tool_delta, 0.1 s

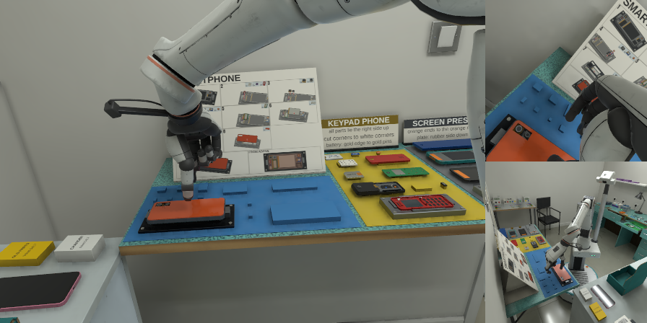R -137 316 630, 1 100 -4, -6 4 100, 42, tips 23 22 171, 21 110 172, 9 62 105, -14 57 93, -30 56 84. Camera 378, -2 39 92, 100 6 0

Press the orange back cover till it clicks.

R500500500500500500499t498501500i500500500m500500499r500500501l500500500
